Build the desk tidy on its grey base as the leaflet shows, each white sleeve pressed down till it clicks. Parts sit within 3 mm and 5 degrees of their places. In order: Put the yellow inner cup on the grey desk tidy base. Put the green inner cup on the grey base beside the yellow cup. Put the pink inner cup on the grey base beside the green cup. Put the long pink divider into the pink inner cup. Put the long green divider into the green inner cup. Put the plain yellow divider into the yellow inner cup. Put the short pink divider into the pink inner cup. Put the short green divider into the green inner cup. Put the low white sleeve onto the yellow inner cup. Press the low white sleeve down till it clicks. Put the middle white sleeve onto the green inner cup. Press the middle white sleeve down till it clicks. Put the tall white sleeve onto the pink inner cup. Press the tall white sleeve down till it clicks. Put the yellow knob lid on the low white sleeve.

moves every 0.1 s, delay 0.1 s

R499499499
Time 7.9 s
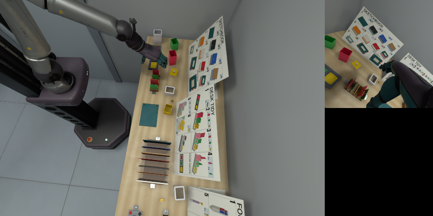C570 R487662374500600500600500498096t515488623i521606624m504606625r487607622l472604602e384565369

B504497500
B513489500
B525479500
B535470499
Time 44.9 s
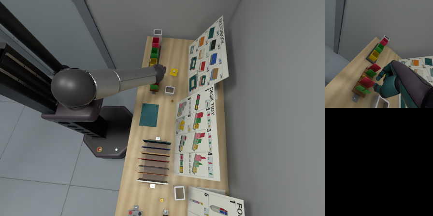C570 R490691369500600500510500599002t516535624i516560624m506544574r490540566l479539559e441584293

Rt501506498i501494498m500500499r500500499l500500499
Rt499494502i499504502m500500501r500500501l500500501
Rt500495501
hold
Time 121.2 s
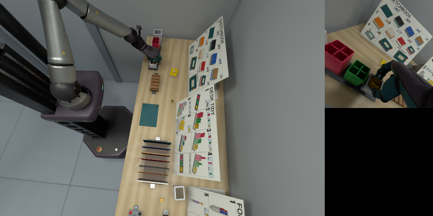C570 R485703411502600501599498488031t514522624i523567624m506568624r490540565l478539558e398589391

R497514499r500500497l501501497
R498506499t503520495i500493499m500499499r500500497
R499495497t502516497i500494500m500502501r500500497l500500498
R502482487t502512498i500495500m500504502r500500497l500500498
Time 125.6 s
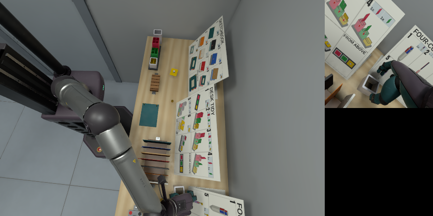C570 R519695214499600502600501505063t515508624i523586625m506586625r490540566l478540559e452607279

R499506500
R499502501
hold
hold
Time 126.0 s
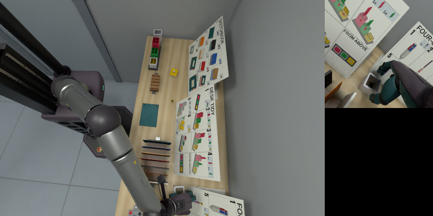C570 R519698214500600501600500505063t515508624i523586625m506586625r490540566l478540559e452609278

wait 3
R499499502
R499499503
hold
hold
R500498501
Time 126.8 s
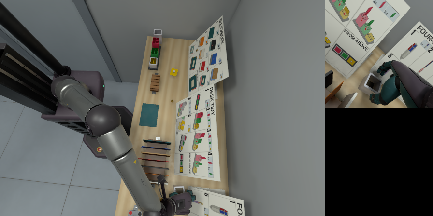C570 R519699214500600501600500505063t515508624i523586625m506586625r490540566l478540559e453609278

hold
hold
R499491500503500500500
R499484500506500500500
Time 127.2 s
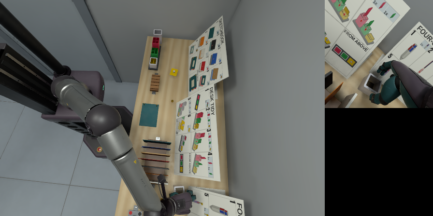C570 R519698214500600501600500505063t515508624i523586625m506586625r490540566l478540559e453609279

R499482498512500501500
R500485497518499501500
R500492496522500501500
R499499496523500501500
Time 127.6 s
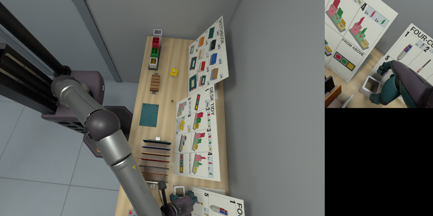C570 R519693214499599515600500505063t515508624i523586625m506586625r490540566l478540559e452612275

R498507498520500501500
R498513499515500501500
R498512500509500500500
R499509501
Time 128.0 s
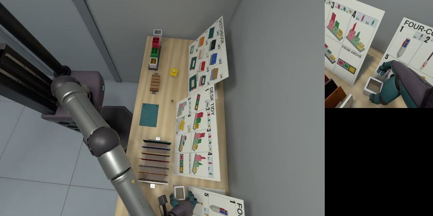C570 R519695214498594535600500505063t515508624i523586625m506586625r490540566l478540559e449626265

hold
hold
hold
hold
R499499500
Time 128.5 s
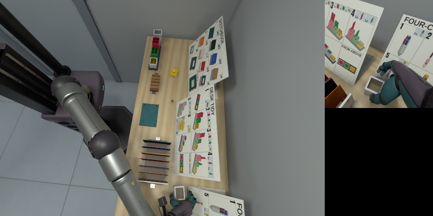C570 R519697214499593538600500505063t515508624i523586625m506586625r490540566l478540559e448630263

hold
hold
hold
R498507502
R498516502
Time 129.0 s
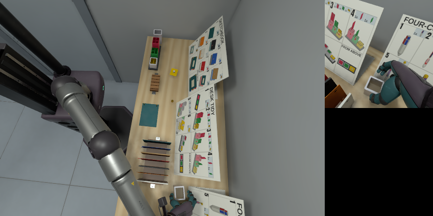C570 R519697214499593537600500505063t515508624i523586625m506586625r490540566l478540559e448630263

R498523502
R499523502
R499516501
hold
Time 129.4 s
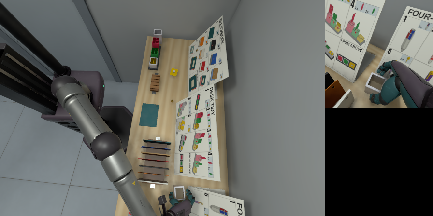C570 R519704214498593538600500505063t515508624i523586625m506586625r490540566l478540559e449633263

hold
Rt500506500i500494500m500494500
Rt500504500i500498500m500498500
Rt501518498i500491500m500492499r500501498l501500499
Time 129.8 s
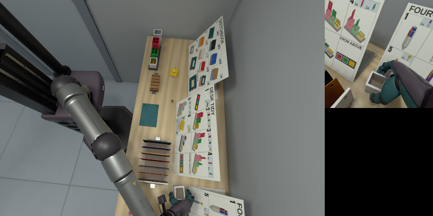C570 R519706214499593537600499505057t515511625i523583625m506583625r490540566l478540559e449634262

Rt500504500i500495500m500495500r499500500l501499501
Rt500503500i500495500r500500501
Rt500510499i500495500m500496500r500500501l500499500
Rt502529493i499488498m500489497r500500497l500500498
